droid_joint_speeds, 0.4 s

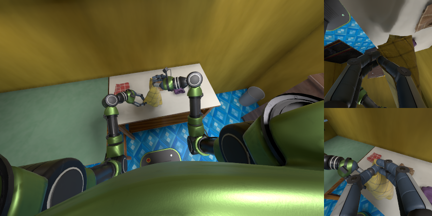R joints 2 4 129 73 -97 63, 537 -52 353, 70 57 -43, 61 -79 -6, 0, tips 0 -3 146, 12 5 147, -12 7 148. L joints -1 0 112 52 -70 170, 501 40 180, -7 -67 -74, 89 -37 25, 0, tips 0 7 146, 12 -4 148, -12 -3 148. Torso joints 647. Base. Head -11 63. Camera 95 -12 853, 45 -9 -89, -19 -98 0

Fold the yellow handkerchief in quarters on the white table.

[-0.22, -0.11, 0.28, -0.63, 0.28, 0.61, 1.00, 0.000, 0.000, 0.000, 0.000, 0.000, 0.000, 0.000, 0.000, 0.000, -0.04, -0.05, 0.28, -0.35, -0.06, 0.03, 1.00, 0.000, 0.000, 0.000, 0.000, 0.000, 0.000, 0.000, 0.000, 0.000, 0.000, 0.000, 0.000, 0.000, 0.00, 0.00]
